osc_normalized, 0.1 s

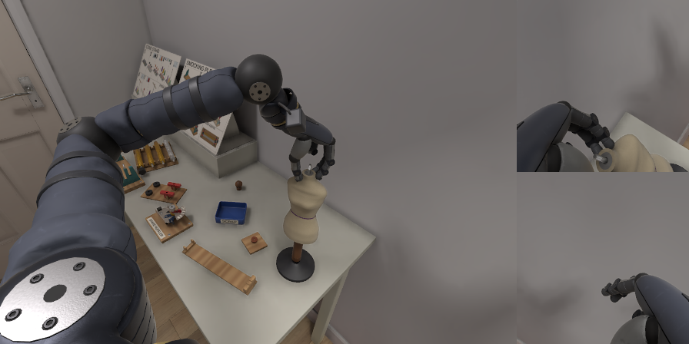R 561 -170 1130, 0 0 -100, 100 0 0, 96, tips 15 -12 123, 24 105 124, 6 106 125, -10 40 66, -21 39 59. L 480 280 1122, 1 0 -100, -89 45 -1, 25, tips 15 -23 124, 24 -64 125, 6 -62 125, -10 -43 56, -22 -42 51. Base. Head 45 37. Camera 111 61 1438, 56 57 -60, 71 -71 0

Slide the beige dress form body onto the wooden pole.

[0.000, 0.000, 0.000, 0.000, 0.000, 0.000, -1.00, 0.000, 0.000, 0.000, 0.000, 0.000, 0.000, 0.000, 0.000, 0.000, 0.000, 0.000, 0.000, 0.000, 0.000, 0.000, 0.000, 0.000, 0.000, 0.000, 0.000, 0.000, 0.37, -0.001, 0.016, 0.000, 0.000, -0.010, 0.002, 0.001, -0.008, 0.001, 0.000, 0.000, 0.000, 0.000, 0.000, 0.000, 0.000, 0.000, 0.000, 0.000, 0.000]
